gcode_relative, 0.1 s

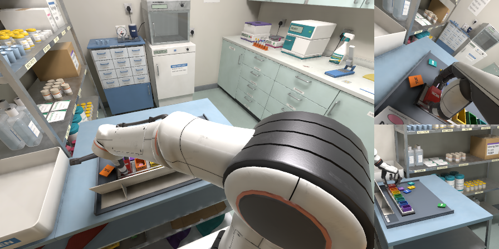R 515 229 62, 1 0 -100, 100 0 1, 46, tips 21 32 176, 33 99 177, 9 99 176, -14 61 80, -31 59 73. Base. Camera 19 127 632, 73 -27 -63, -34 -94 0

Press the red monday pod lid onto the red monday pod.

G91 G1 X0.0 Y-0.1 Z-1.0 A0.0 B0.0 C0.0 S30.6
